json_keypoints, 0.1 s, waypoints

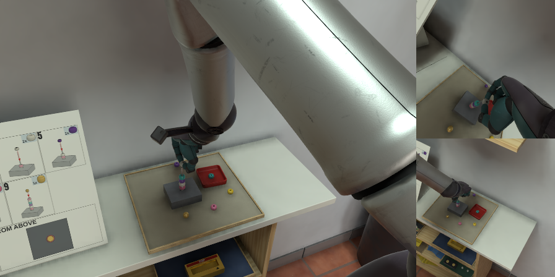R 611 -65 111, 0 0 -100, 99 -11 0, 3, tips 18 33 106, 18 59 108, 6 44 64, -10 42 57, -22 41 51. Camera 70 244 630, 67 -47 -57, -56 -83 2
{"arm": {"points": [611.3, -65.7, 230.7, 599.7, -64.2, 110.7, 622.7, -66.8, 110.7], "thumb": [17.8, 33.3, 106.0], "index": [18.2, 59.0, 107.9], "middle": [6.2, 43.9, 63.6], "ring": [-9.9, 41.6, 56.8], "little": [-21.6, 41.4, 51.5]}}

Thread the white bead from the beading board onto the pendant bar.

{"arm": {"points": [614.7, -63.6, 230.1, 604.2, -62.1, 110.1, 625.3, -64.6, 110.1], "thumb": [17.7, 34.9, 104.7], "index": [19.3, 55.2, 106.3], "middle": [6.2, 43.8, 63.4], "ring": [-9.6, 40.9, 57.6], "little": [-21.3, 41.5, 51.2]}}
